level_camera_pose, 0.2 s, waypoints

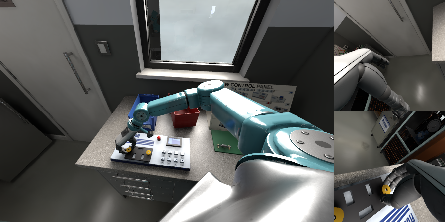R -189 511 297, 1 100 1, -91 2 -41, 16, tips 14 31 124, 24 64 125, 6 62 124. L -485 214 30, 0 100 0, 60 0 -80, 96, tips 15 12 123, 21 -106 124, 4 -106 125. Base. Head -37 41. Camera 566, 0 66 75, 100 0 0
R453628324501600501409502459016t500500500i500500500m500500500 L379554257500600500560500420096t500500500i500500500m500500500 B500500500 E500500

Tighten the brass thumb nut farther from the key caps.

R453628324500600500401500489001t503511497i499492498m500496499
